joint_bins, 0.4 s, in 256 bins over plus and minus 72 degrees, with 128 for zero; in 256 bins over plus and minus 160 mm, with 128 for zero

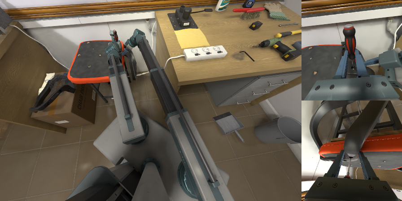R joints -55 233 238 36 -66 -64, 508 692 592, -20 64 -74, -94 -35 -4, 47. L joints 55 47 48 29 -24 149, 495 728 682, 68 63 -36, 68 -73 0, 20. Torso joints 281. Camera 11 39 1211, 36 27 -89, 59 -81 0

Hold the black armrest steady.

128 128 128 128 128 128 121 137 137 137 167 105 83 0 128
